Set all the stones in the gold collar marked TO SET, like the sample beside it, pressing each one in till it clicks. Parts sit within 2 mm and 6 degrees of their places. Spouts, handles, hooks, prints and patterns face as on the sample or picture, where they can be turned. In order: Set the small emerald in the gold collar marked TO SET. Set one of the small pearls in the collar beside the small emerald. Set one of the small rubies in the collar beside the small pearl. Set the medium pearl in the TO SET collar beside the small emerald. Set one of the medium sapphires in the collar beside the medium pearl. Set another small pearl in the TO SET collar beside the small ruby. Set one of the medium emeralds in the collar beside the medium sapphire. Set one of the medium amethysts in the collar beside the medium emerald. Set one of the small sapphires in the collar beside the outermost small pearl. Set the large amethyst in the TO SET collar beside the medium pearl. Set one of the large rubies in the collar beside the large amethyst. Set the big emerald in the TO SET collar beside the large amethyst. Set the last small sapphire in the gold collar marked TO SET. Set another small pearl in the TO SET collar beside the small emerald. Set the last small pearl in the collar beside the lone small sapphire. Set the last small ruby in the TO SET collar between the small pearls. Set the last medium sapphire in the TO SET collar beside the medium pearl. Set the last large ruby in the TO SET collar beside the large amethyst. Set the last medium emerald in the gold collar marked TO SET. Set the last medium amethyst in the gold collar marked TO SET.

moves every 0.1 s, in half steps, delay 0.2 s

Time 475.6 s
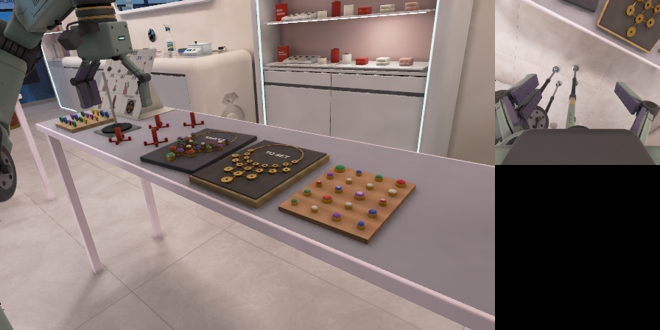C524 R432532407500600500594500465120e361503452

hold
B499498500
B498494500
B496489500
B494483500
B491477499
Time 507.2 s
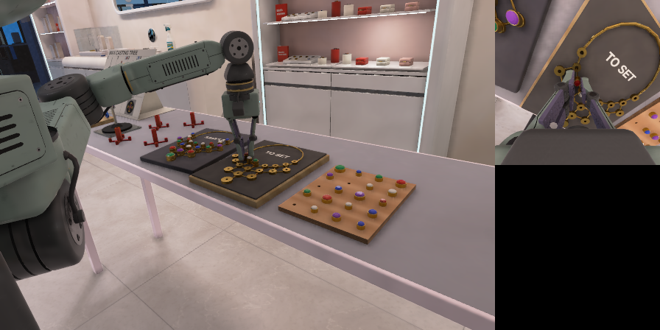C524 R490574441500600500600500492010e405530415

R500496500500500500506
hold
hold
R500496500
R500484500
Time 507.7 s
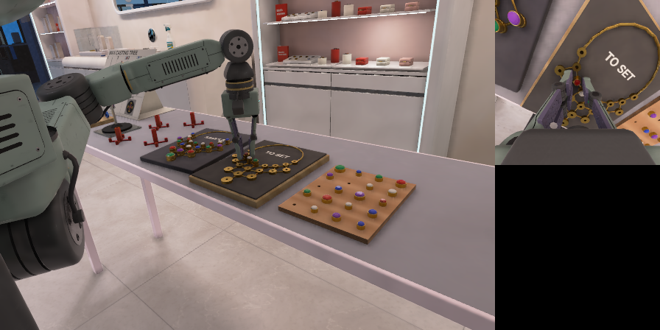C524 R490573441500600500600500492017e405530415

R511476492
R529472479
R549476464500502500508
R566486450
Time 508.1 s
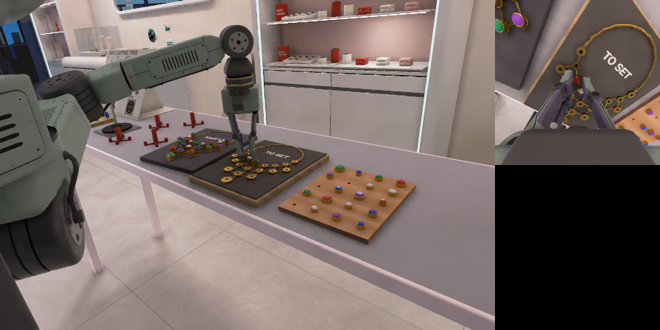C524 R491570441500600500600500492017e406528415

R579494441500502500500
R585498438500504500500
R582500440
R580500440500502500500
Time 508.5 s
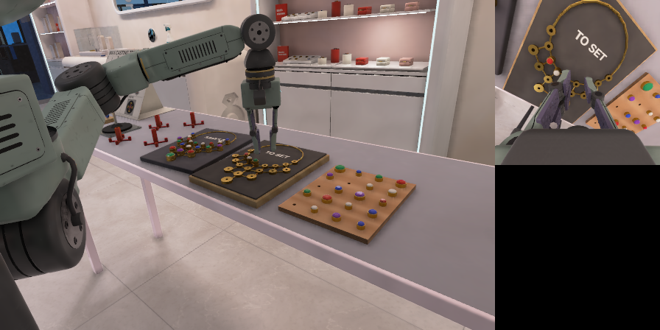C524 R505567431500600500600500490025e417525416

R582500440500502500500
R584500440
R581500442500502500500
R583500439
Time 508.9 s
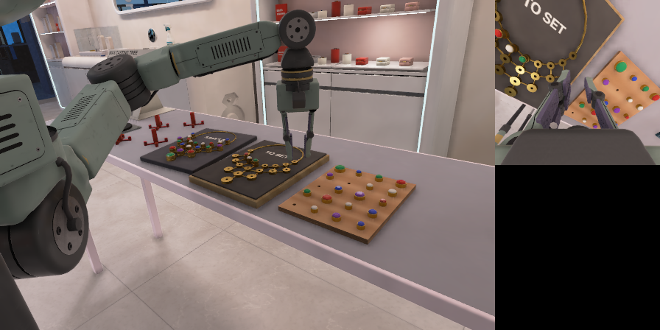C524 R523567417500600500599500488025e434523416

R583500439501502498500
R582500440499504497500
R582502440
R579504441
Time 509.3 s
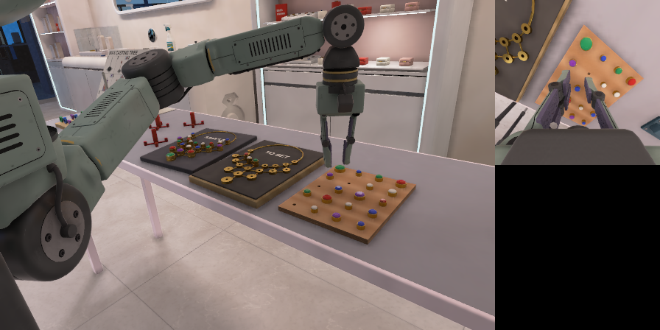C524 R540567405499600500599501487025e452522412

R566512450501502498500
R548524464
R531530478
R514526489
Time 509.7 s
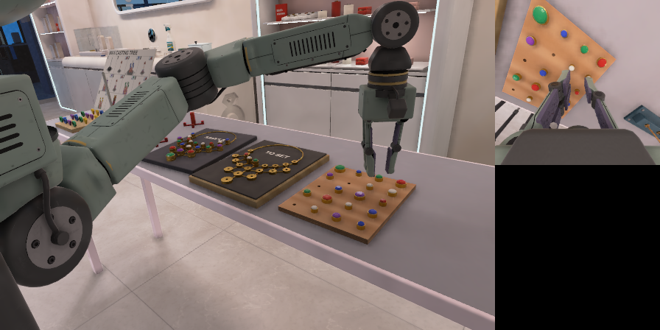C524 R558569391500600500599500485025e471523405

R504516497
hold
hold
R500500500
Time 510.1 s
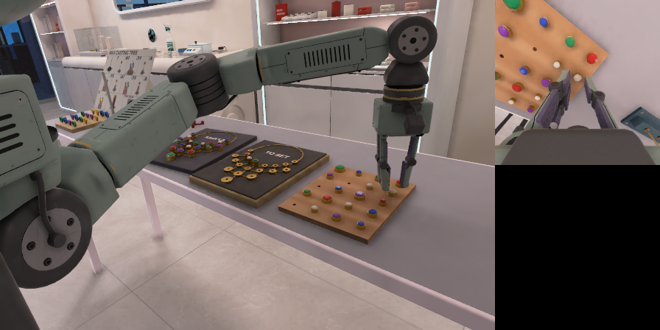C524 R561573389500600500599500485025e472525404

hold
R500508500
R500520500
R499524502
R500520500
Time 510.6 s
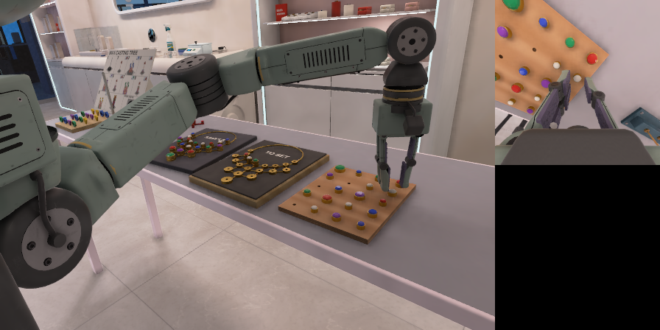C524 R561574389500600500599500485025e472526405

R500512500
hold
hold
R500500500500500500475
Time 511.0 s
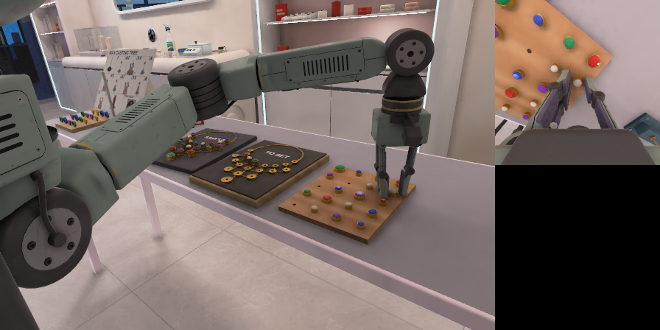C524 R561578389500600500599500485025e472527405

hold
hold
hold
hold
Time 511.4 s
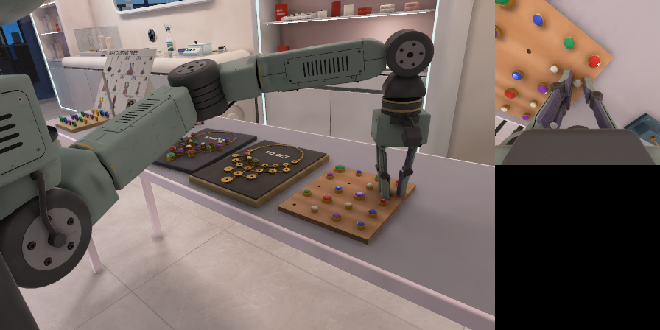C524 R561578389500600500599500485016e472527405

hold
hold
hold
R500498500
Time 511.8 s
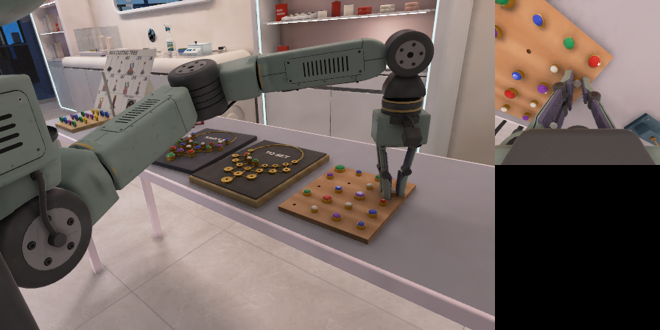C524 R561578389500600500599500485014e472527405

R500490500
R498480499
R492464503
R481452511
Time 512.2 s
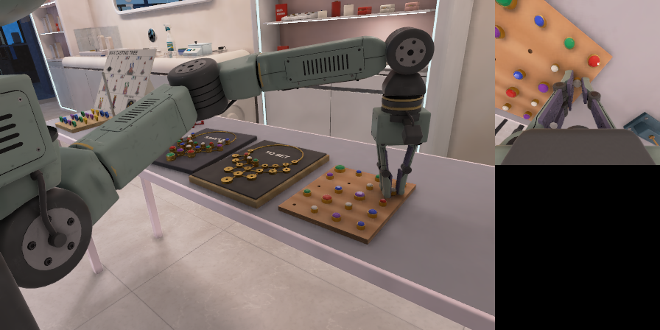C524 R561577389500600500599500485014e472527405

R453452526
R427464537
R409478546
R404492548
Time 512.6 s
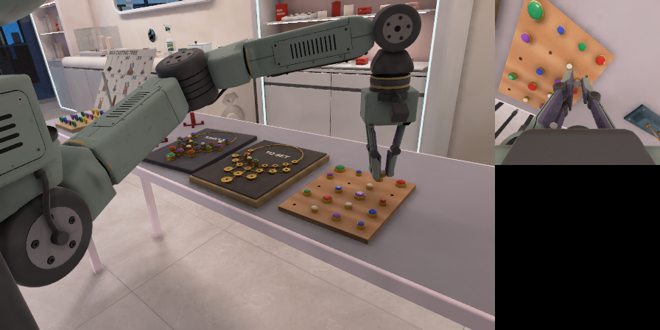C524 R554567393501600500599499485014e468523406

R402498551
R403500550
R400502550
R403502550
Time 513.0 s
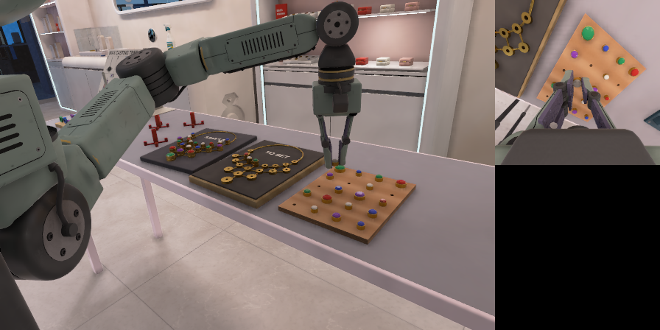C524 R530565405501600500599499485014e442522415

R403500550
R403500550
R406500549
R412502545
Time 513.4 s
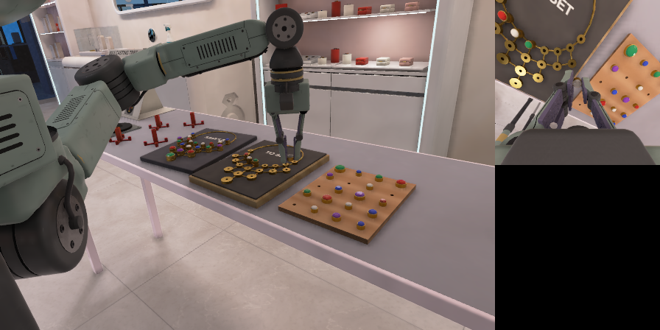C524 R512565414501600500599499485014e426523416

R425506538e432502488
R444510530e446480482
R467512517e467480486
R485514508e485496495
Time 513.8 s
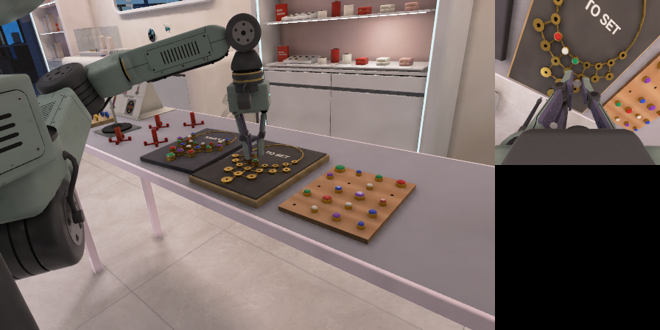C524 R494566424501600500599499485014e407525415

R496510503
hold
hold
R500500500
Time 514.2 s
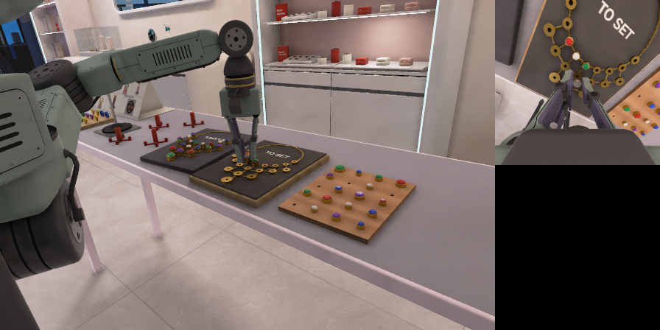C524 R491569425500600500599500485014e403523413

R500502500
R500514500
R500524500
R499524502
R499516502
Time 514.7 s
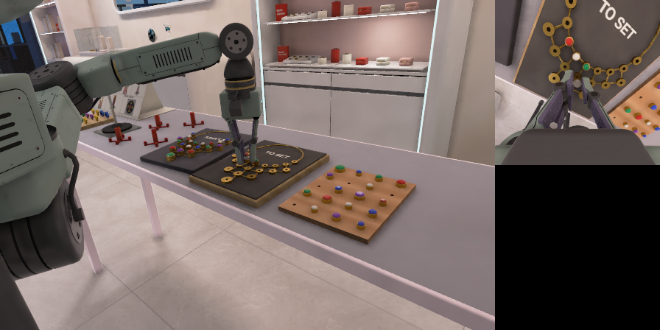C524 R491571425500600500599500485014e403524413

R500516500
R500518500
R500522500
R500526500
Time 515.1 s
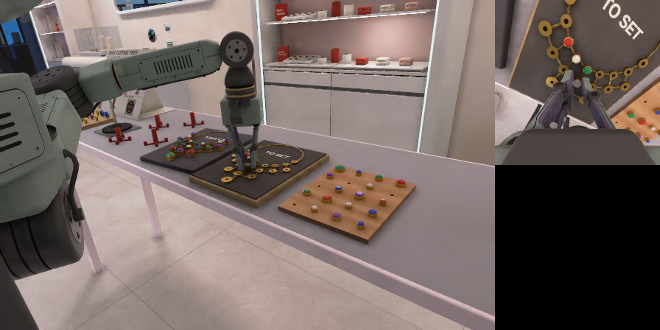C524 R491574425500600500599500485014e402526414

R500528500
R500526500
R500514500
R500504500
R500500500
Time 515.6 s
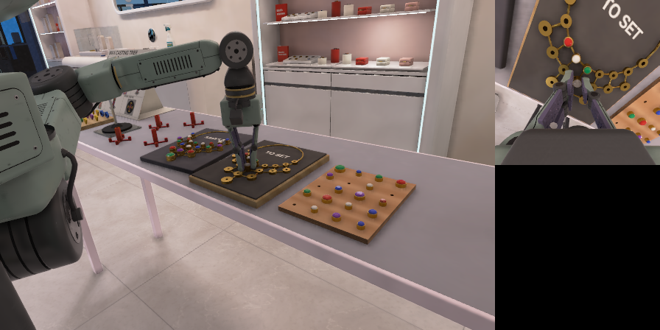C524 R491574425501600500599499485014e402526414

R500498500
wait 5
R500498500500500500510
R500498500500500500506
hold
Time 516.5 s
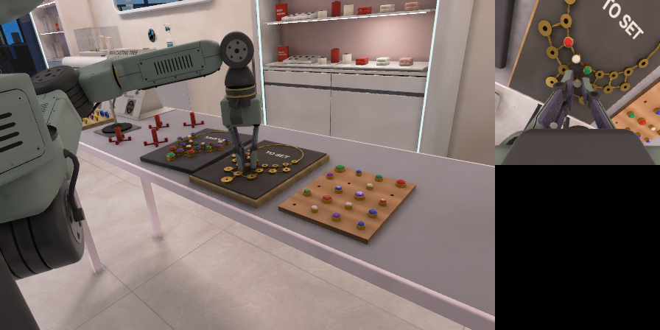C524 R491574425500600500599500485014e402526414

hold
R500494500
R500484500
R510476494
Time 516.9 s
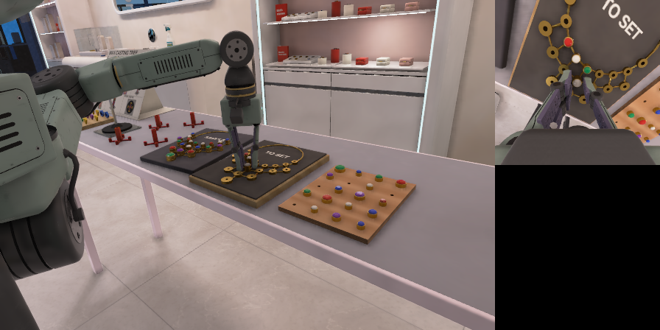C524 R491574425500600500599500485020e402525413

R530472481
R552476468500502500505
R572484456
R583492448
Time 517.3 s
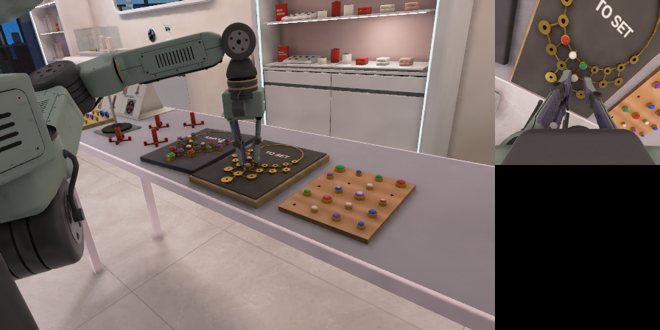C524 R494569424500600500599500485020e405523414

R586498445
R586500445
R585500447
R583502448
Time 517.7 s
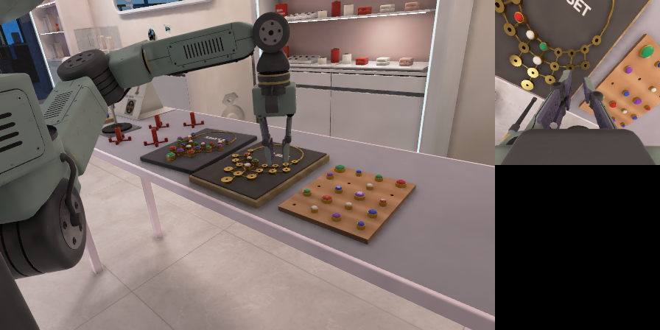C524 R511567413500600500599500484020e421520415

R580504449
R569512457
R553522466
R532528480
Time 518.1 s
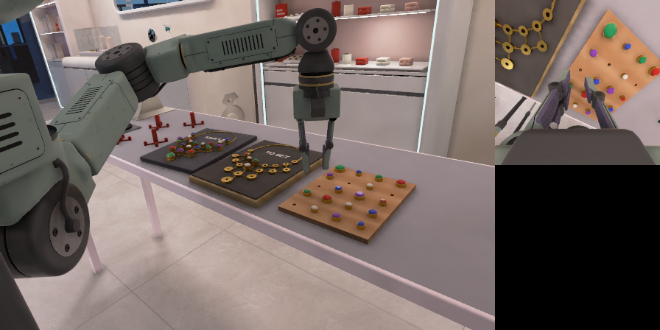C524 R529567401500600500599500484025e440518414

R513526491
R504518497
hold
hold
